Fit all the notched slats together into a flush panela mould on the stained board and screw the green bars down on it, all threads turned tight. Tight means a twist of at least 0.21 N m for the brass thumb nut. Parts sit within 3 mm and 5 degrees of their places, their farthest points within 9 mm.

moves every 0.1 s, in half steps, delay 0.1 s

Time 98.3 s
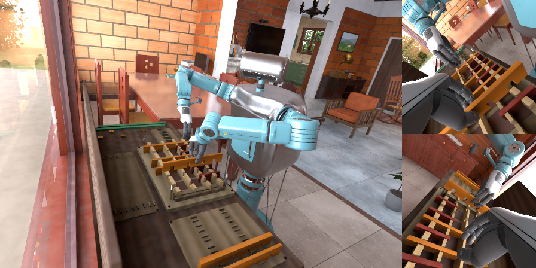C523 R494609496500600502515502401017t515531624i523563625m507563625e483553587 L509615452500600500547500411006t515464624i524443625m506443625e585556404

R431492588501520502500 L453504595e427490542
R430494587501520502500 L451504596e430488547
R428494588500520500500 L451506596e428492554
R428496588500520500500 L453508595e431494558
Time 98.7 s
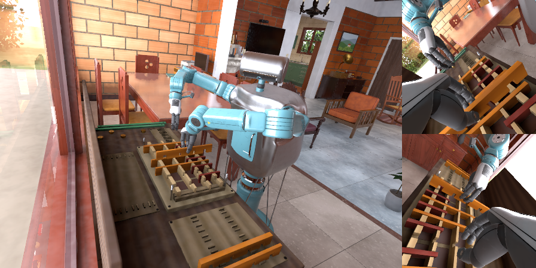C523 R479607515500600502500502400017t515531624i523563625m507563625e487555607 L499615472500600500547500411006t515464624i524443625m506443625e570553413

R430500587500520500500 L453512595e432502563
R430500587498518501500 L455514593e436504568
R428506588500518500500 L456522588e443510567
R430506587500520500500 L458526578e452516563
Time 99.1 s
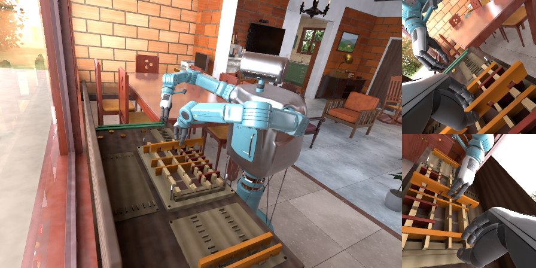C523 R464607534500600500486500401017t515531624i523563625m507563625e494560621 L489618492500600500546500411005t515464624i524443625m506443625e555553427

R435512583500520500500 L472528556e466516548
R439516575501518502500 L484526532
R454520556501512502500 L494516512
R472518536500508500500 L500506503
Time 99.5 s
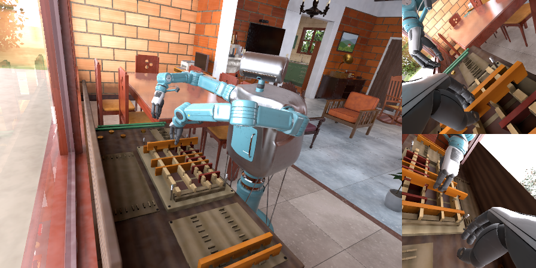C523 R452609549501600500474500404017t515531624i523563625m507563625e499564629 L484623502500600500547500411005t515464624i524443625m506443625e547556438

R488512517
hold
R499500498501500502500
R499500498
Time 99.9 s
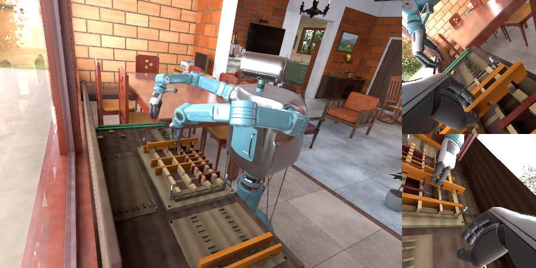C523 R448612554501600500470500405017t515531624i523563625m507563625e500565631 L484624503500600500547500412005t515464624i524443625m506443625e547557438

R500500500
L500502500
L500512500500500503500
L500522500498498504500
L501528502
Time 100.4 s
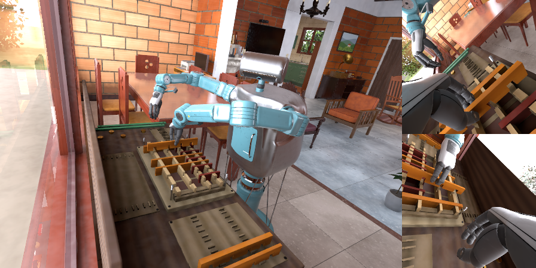C523 R448612554500600501470501405017t515531624i523563625m507563625e500565630 L484625503499600500547500412005t515464624i524443625m506443625e547557438

L500530503
L500530500
L500526500t502488496i498507498
L500522500498500501500
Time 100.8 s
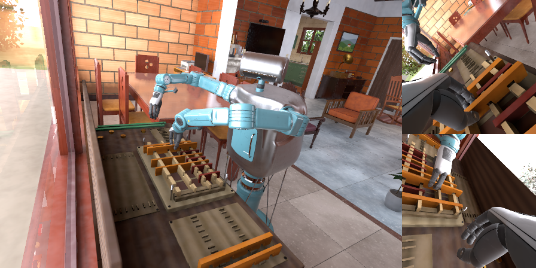C523 R448612554500600501470501405017t515531624i523563625m507563625e500565630 L484632503498600499547500412005t515464624i524443625m506443625e546560438

L500520500
L500520500
L500520500
L500512500
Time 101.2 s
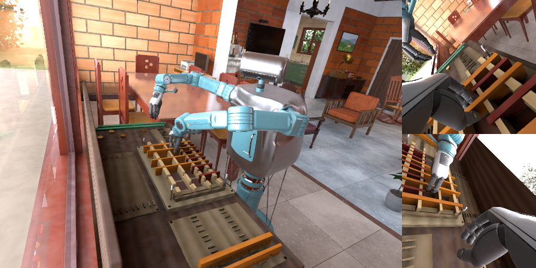C523 R448612554500600500470500405017t515531624i523563625m507563625e500565630 L484636503498600498547500412005t515464624i523443625m506443625e545563439

hold
hold
Lt501491497i499505498m500504498
L499500498t500497499i500502499m500501499
Lt500501500i500499500m500499500
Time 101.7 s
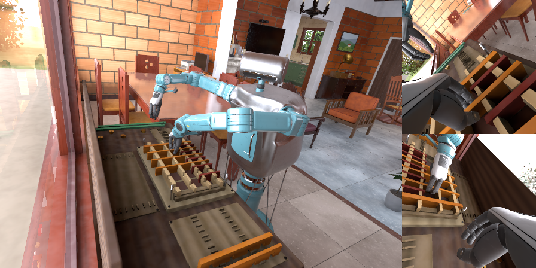C523 R448612554500600501470500405017t515531624i523563625m507563625e500565630 L484637503498600498547500412005t515464624i523444625m506443625e545563439

L499496498t500501500i500499500m500499500
L500480500t500502500i500498500m500498500e503480500
L502462496t500502500i500498500m500498500
L514454475t500505500i500493500m500494500
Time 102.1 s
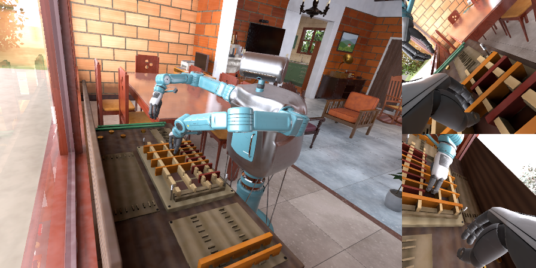C523 R448612554500600501470501405017t515531624i523563625m507563625e500565630 L484636503498600498547500412009t515466624i524442625m506441625e545562439

L526458448
L537470425502500499500t500504500e548480434
L544480412m500498500e558488427
L549488404e565494427
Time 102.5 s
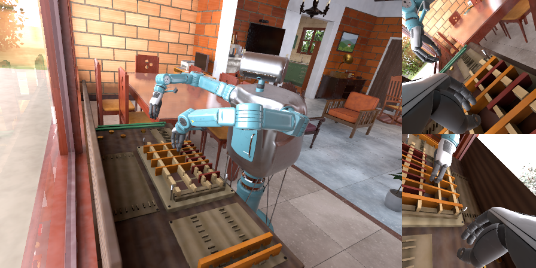C523 R448612554500600500470500405017t515531624i523563625m507563625e500565630 L488627493497600499548500412020t515470624i524435625m506436625e552556430

L549490401e569498432
L549494401e574504435
L550496403e572514442
L549496404e572516449
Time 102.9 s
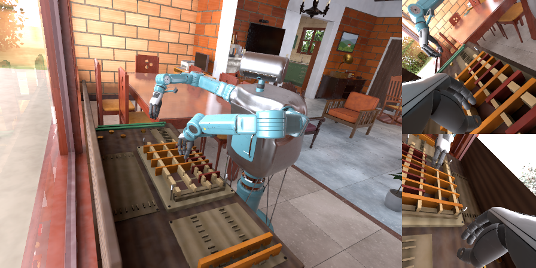C523 R448612554500600500470500405017t515531624i523563625m507563625e500565630 L498625475497600499547500412021t515471624i524435625m506435625e567556414

L547498403e572514456
L549498401e574512462
L549498401500500497500e573512468
L547500403e568514474
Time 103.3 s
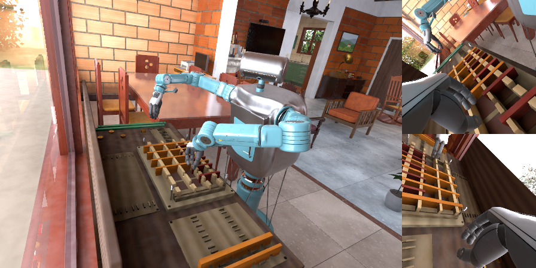C523 R448612554500600500470500405017t515531624i523563625m507563625e500565630 L509624452498600499547500412022t515471624i524435625m506435625e583559404

L547500403e565514480
L549500404e562514484
L550500403499502498500e556510488
L549502401
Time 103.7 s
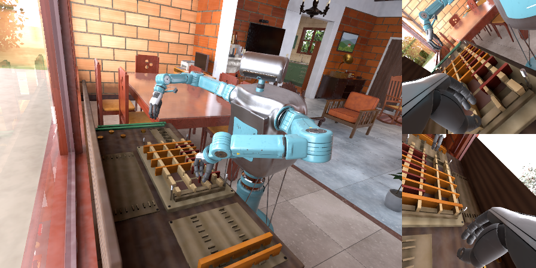C523 R448612554500600500470500405017t515531624i523563625m507563625e500565630 L520624431498600500547500412022t515471624i524435625m506435625e598562399

L547502403
L547504403
L547506403
L547506403e519504499
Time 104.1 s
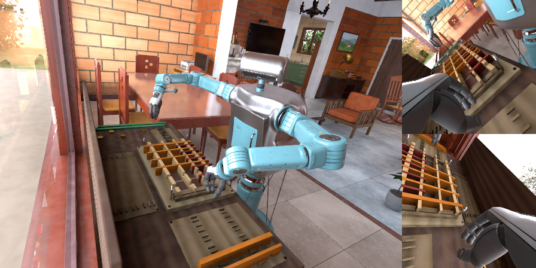C523 R448612554500600500470500405017t515531624i523563625m507563625e500565630 L530625410499600500547500412022t515471624i524435625m506435625e607565398

L549508404e509502498
L549508404e502506499
L549510404500500497500e491508502
L547514408e478512501
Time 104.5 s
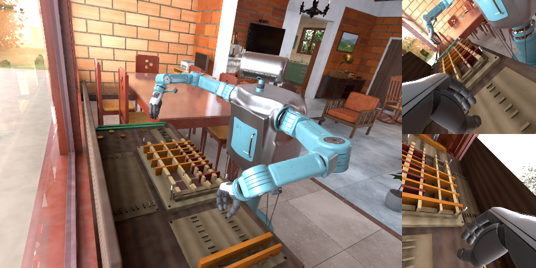C523 R448612554500600500470500405017t515531624i523563625m507563625e500565630 L540626389499600500547501411022t515471624i524435625m506435625e610567398

L541518417e468514501
L529520439
L517520462
L507512482
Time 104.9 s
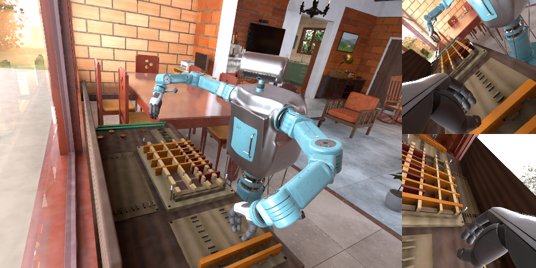C523 R448612554500600501470501405017t515531624i523563625m507563625e500565630 L549630372499600501547501411022t515471624i524435625m506435625e605570398

L502504493
hold
hold
hold
L500504500
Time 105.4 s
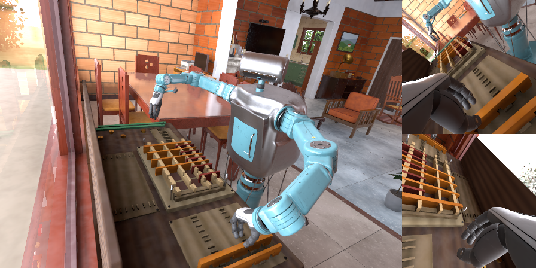C523 R448612554500600500470500405017t515531624i523563625m507563625e500565630 L550631370500600500546500411022t515471624i524435625m506435625e603571398

L500514500
L498524501
L498532501
L500536500t501498500i500503500m500502500
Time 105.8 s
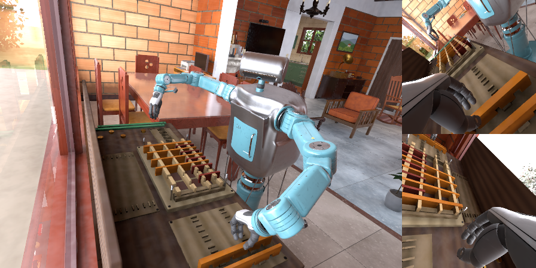C523 R448612554500600501470501405017t515531624i523563625m507563625e500565630 L550634370500600500547500411022t515471624i524435625m506435625e602572398

L500532500t501495500i500505500m500505500
L500526500
L500514500i500505500m500505500
L500504500t500502500i500503500m501500500
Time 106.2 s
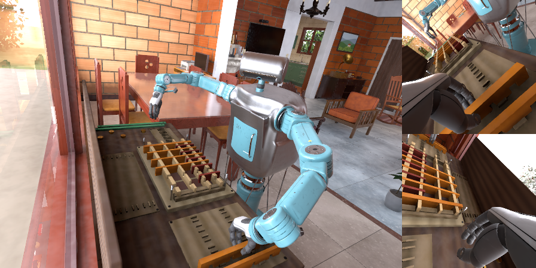C523 R448612554500600501470501405017t515531624i523563625m507563625e500565630 L550641370500600500546500411015t515468624i524439625m506439625e601575399

Lt500497499i500502499m500502499
Lt501491497i499503498m500503498
Lt501486496i499504498m499505498
L500498500
L500482500t501489497i499505499
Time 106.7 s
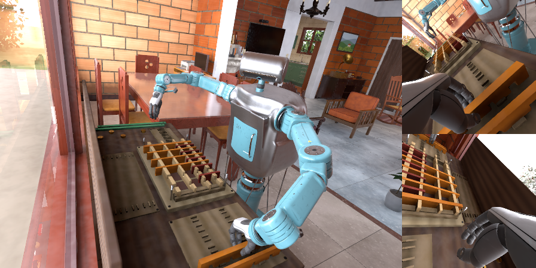C523 R448612554500600501470501405017t515531624i523563625m507563625e500565630 L550641370500600500547500411012t515467624i524440625m506440625e601576399

L500460500m500506498
L500438503i499506498
L498424507e519460499
L488412521e524456499
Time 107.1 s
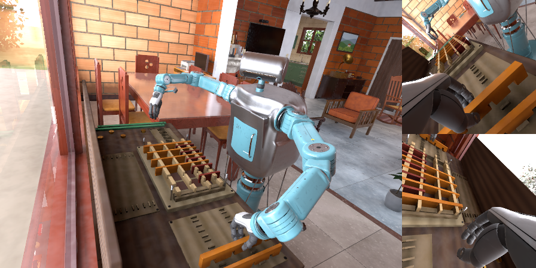C523 R448612554500600501470501405017t515531624i523563625m507563625e500565630 L550634370500600500547500411012t515466624i524440625m506440625e603572398

L480408540e526458498
L472416560e530464500
L465430573e527470503
L460446584
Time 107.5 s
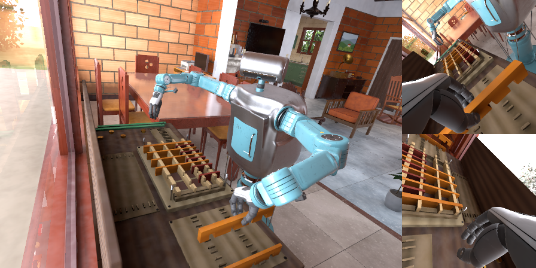C523 R448612554500600500470500405017t515531624i523563625m507563625e500565630 L546615378500600500547500411012t515467624i524440625m506440625e609564398

L455458591
L454470596
L453480597e491486502
L453490597e482484503
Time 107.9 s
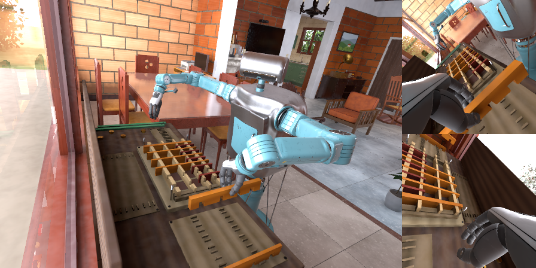C523 R448612554500600501470501405017t515531624i523563625m507563625e500565630 L537606397500600499547499411012t515467624i524440625m506440625e611560398

L453498597e475486503
L454508599e472492503
L454520599e461498504
L455532593e456500505
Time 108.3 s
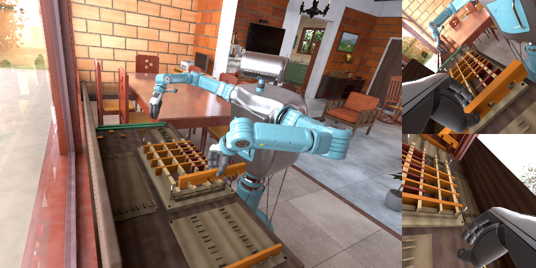C523 R448612554500600501470501405017t515531624i523563625m507563625e500565630 L527605418500600499547499412012t515467624i524440625m506440625e606557399

L456542588e453500507
L465558573e453508507
L473568557e458516507
L483562535
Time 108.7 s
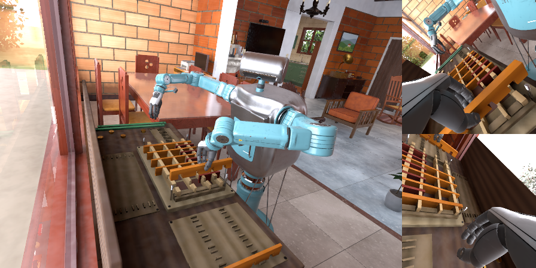C523 R448612554500600501470500405017t515531624i523563625m507563625e500565630 L519614436500600500546499411012t515467624i524440625m506440625e596557401

L494546515
L497524502
hold
L500500500
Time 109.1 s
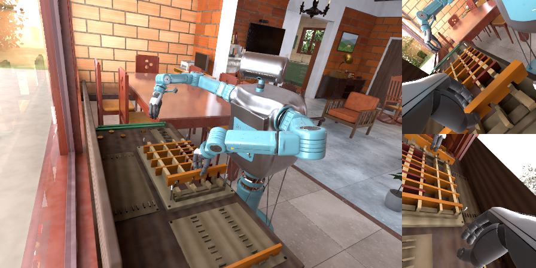C523 R448612554500600501470501405017t515531624i523563625m507563625e500565630 L516624441500600500547500412012t515467624i524440625m506440625e592561401

hold
L500500500501500502500
L500506500501500504500
L502516499500502507500
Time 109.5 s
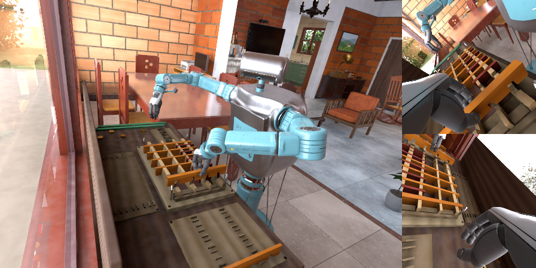C523 R448612554500600500470500405017t515531624i523563625m507563625e500565630 L516625441499600500546501411012t515467624i524440625m506440625e592561401

L502526499
L502530499500500503500
L500528500
L501526502
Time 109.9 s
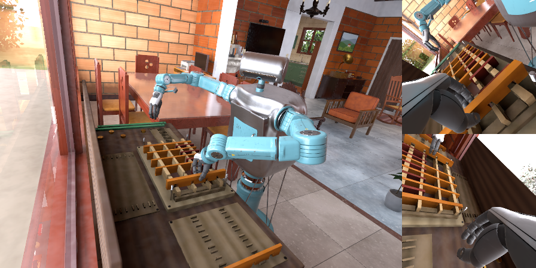C523 R448612554500600501470501405017t515531624i523563625m507563625e500565630 L516630441496600500546502411012t515467624i524440625m506440625e593564400

L501524502e496506501
L500524500e496506501
L500522500e496508501
L500520500e496508501
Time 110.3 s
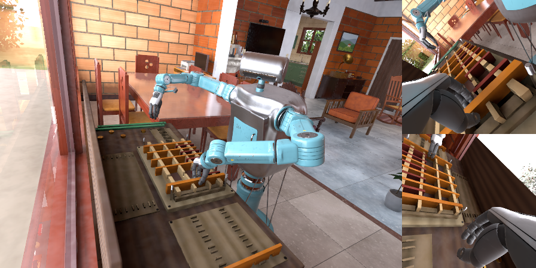C523 R448612554500600500470500405017t515531624i523563625m507563625e500565630 L516635441496600500546502411012t515467624i524440625m506440625e592566400

L500512500e500504500
Le500500500
hold
hold
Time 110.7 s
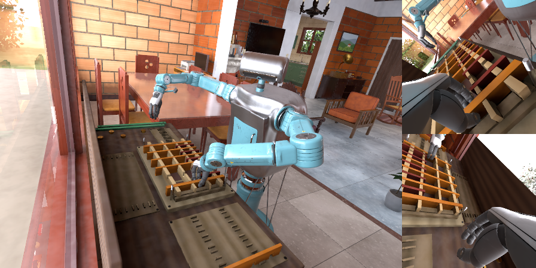C523 R448612554500600500470500405017t515531624i523563625m507563625e500565630 L516637441496600500546502411011t515467624i524440625m506440625e592567401

Lt500492498i499504499m500504498
L500500500t500497499i500501499m500502499
L500498500t500501500i500499500m500499500
L499494498t500501500i500499500m500499500
L500476500t500502500i500498500m500498500
L502460496500498500500t500499500i500501500m500501500
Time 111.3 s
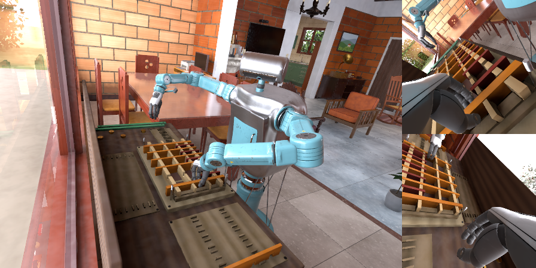C523 R448612554500600501470501405017t515531624i523563625m507563625e500565630 L516636441496600500546502411015t515468624i524439625m506439625e591567400

L509456481502480499500i500501500m500501500
L515462464502460499500m500501500
L522472449503446500500i500499500m500499500e570476490
L526480444503438500500t500501500
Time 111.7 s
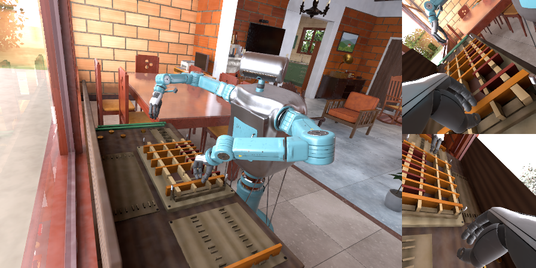C523 R448612554500600500470500405017t515531624i523563625m507563625e500565630 L519628436496600500562502422013t515467624i524439625m506439625e598563399

L527488443502436499500
L526492441502436499500e569504499
L526494441503434498500e564518500
L526494441503434498500e558520502
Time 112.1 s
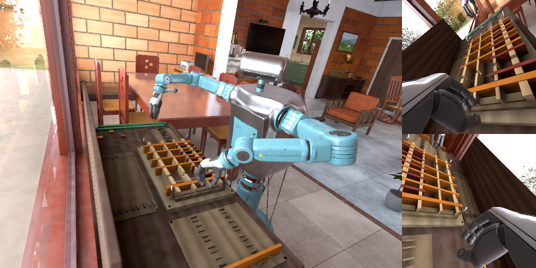C523 R448612554500600500470500405017t515531624i523563625m507563625e500565631 L524625423496600500591503459015t515468624i524438625m506438625e614561398

L526496441502434499500
L525496439502434499500
L526498441502434499500
L526498441502434499500
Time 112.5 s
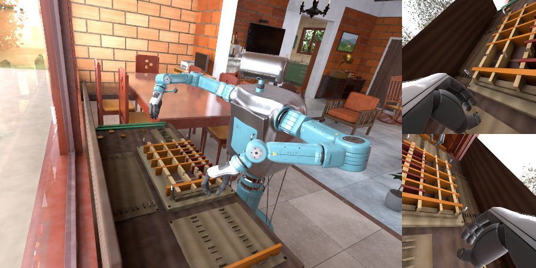C523 R448612554500600500470500405017t515531624i523563625m507563625e500565630 L530624410497600500600503506016t515469624i524438625m506438625e625564399

L525498439502434499500
L526500441502434499500
L526502441500434497500
L524502442499434498500
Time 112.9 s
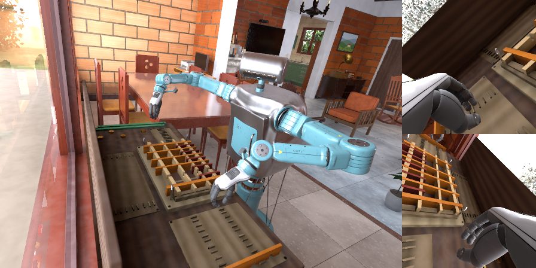C523 R448612554500600500470500405017t515531624i523563625m507563625e500565630 L535624398498600500585501552016t515469624i524438625m506438625e629567400

L524502442500434500500
L526502441500434500500e485488496
L526502441502434499500
L526502441500436497500
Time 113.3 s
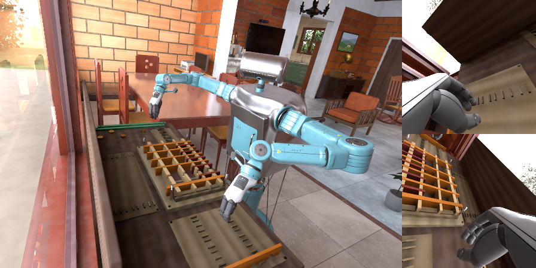C523 R448612554500600500470500405017t515531624i523563625m507563625e500565630 L541625385498600500551501586016t515469624i524438625m506438625e627566399

L526508441500436497500
L524508442499434498500
L524508442500434500500
L524508442500436500500e460492497
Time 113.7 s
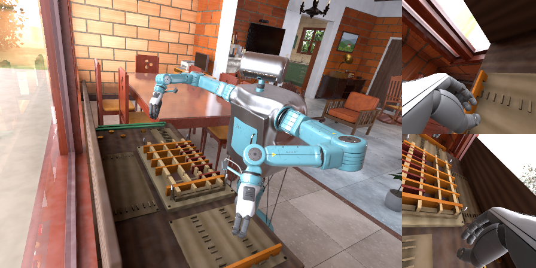C523 R448612554500600501470501405017t515531624i523563625m507563625e500565630 L546626372500600500505500600016t515469624i524438625m506438625e621564398

L526514444499438498500e456492498
L523516448499442498500e454494499
L517520460499456498500e464504499
L511518474500472500500e474508499
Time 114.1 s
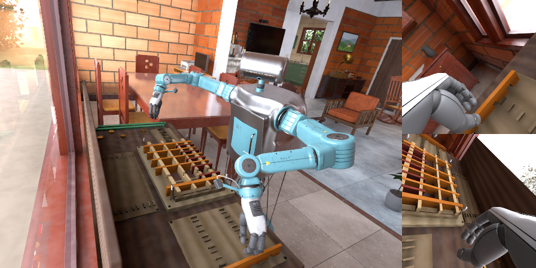C523 R448612554500600501470500405017t515531624i523563625m507563625e500565630 L551629361500600500462500592016t515469624i524438625m506438625e613563398

L506514488500486500500e487506500
hold
hold
L500500500
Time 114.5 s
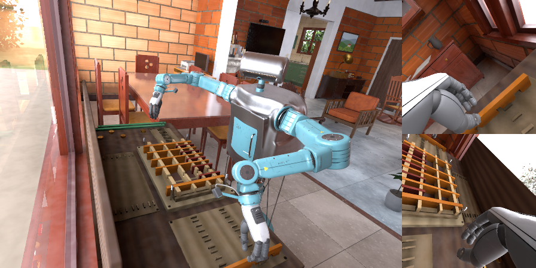C523 R448612554500600500470500405017t515531624i523563625m507563625e500565630 L552631358500600500453500588016t515469624i524438625m506438625e609564398

hold
L500500500
L500504500
L499514498
L499524498
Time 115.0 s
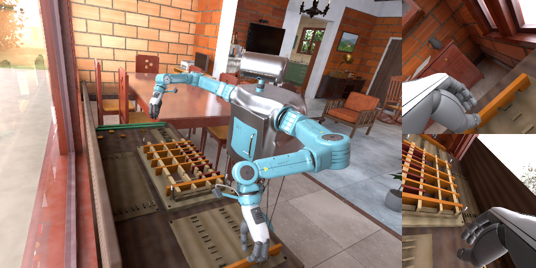C523 R448612554500600500470500405017t515531624i523563625m507563625e500565630 L552632358500600500453500588016t515469624i524438625m506438625e609564398

L499532498
L499538498t500498500i500502500m500503500
L500534500t500496500i500504500m500505500
L500526500500502500500m500505500
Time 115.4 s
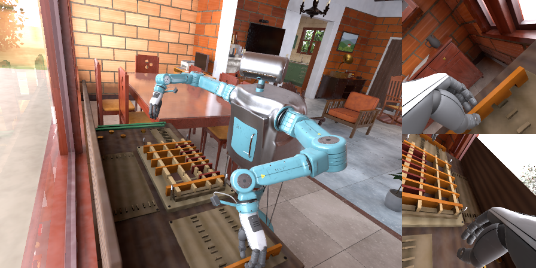C523 R448612554500600501470501405017t515531624i523563625m507563625e500565630 L552639358500600500453500588014t515468624i524439625m506439625e608566398

L500512500t500497500i500504500m500505499
L500504500t500501500i500504500m500501499
Li500504500
Lt500499500i500499500m500501500
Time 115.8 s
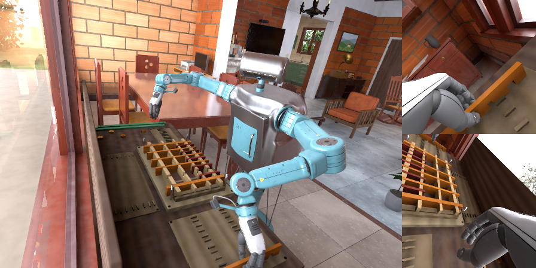C523 R448612554500600500470500405017t515531624i523563625m507563625e500565630 L552641358500600500454500589008t515466624i524443625m507443625e607568398

Lt501493498i499501499m500503499
L500498500t501488496i499503498m499505498
L500482500t501487496i499505498m499506497
L498460501i499505498
L494440505500506500500e508474501
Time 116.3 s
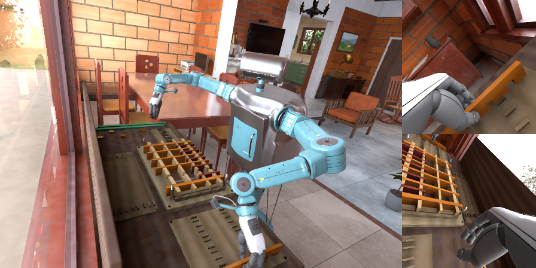C523 R448612554500600501470501405017t515531624i523563625m507563625e500565630 L552640358500600500454500589006t515464623i523443625m506444625e608567398

L487430510499514498500m500506497
L472432523499534498500
L456444538500552500500
L449458548500562500500
